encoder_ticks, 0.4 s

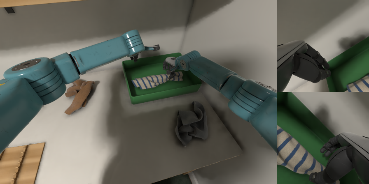R joints 69 16 -70 41 53 -34 15, 705 -169 61, 12 3 -99, 96 25 12, 59, tips 15 10 124, 21 84 125, 4 84 125. L joints 80 4 -80 61 27 -71 85, 674 19 184, 21 -9 -97, -94 -31 -18, 2, tips 15 -38 124, 21 -56 126, 4 -56 125. Torso joints 327. Base. Head 0 52. Camera 137 0 596, 62 0 -78, 0 -100 0
2828,2228,1251,2510,2652,1662,2218,59,15,10,124,21,84,125,4,84,125,2959,2097,1133,2748,2352,1242,3011,2,15,-38,124,21,-56,126,4,-56,125,327,0,0,2048,2048,2635

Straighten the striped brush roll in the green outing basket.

2833,2238,1253,2532,2647,1646,2228,65,16,7,124,21,86,125,4,87,125,2959,2097,1133,2748,2352,1242,3011,2,15,-39,124,21,-56,126,4,-55,125,327,0,0,2048,2048,2636
